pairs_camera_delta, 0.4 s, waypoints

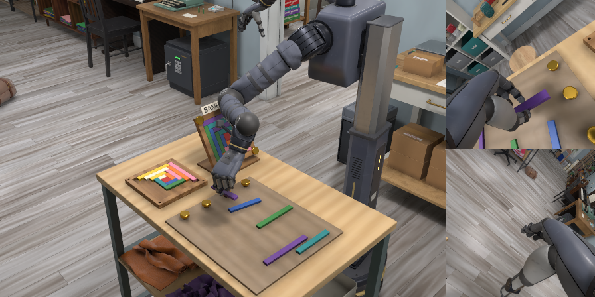R 119 -491 2022, 2 86 51, -76 -31 57, 96, tips 15 -12 123, 21 106 124, 4 106 125, -13 107 122, -28 104 102. L 5 129 1507, 7 83 55, 69 -44 57, 5, tips 15 -32 124, 15 -62 126, 7 -44 69, -10 -41 61, -22 -40 56. Base. Camera 992, -2 -86 -51

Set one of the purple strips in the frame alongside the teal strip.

R: position x=+0 y=-1 z=+0 rotation rx=+0.0 ry=+0.0 rz=+0.1 | L: position x=-5 y=-3 z=-6 rotation rx=+0.0 ry=+0.4 rz=+0.2 grip=-5 thumb thumb_x=+0 thumb_y=-2 thumb_z=-1 index index_x=+1 index_y=+4 index_z=-1 middle middle_x=+0 middle_y=+0 middle_z=+1 ring ring_x=+0 ring_y=+0 ring_z=+1 little little_x=+1 little_y=+0 little_z=+1 | base forward=+0 left=+0 turn_left=+0.0
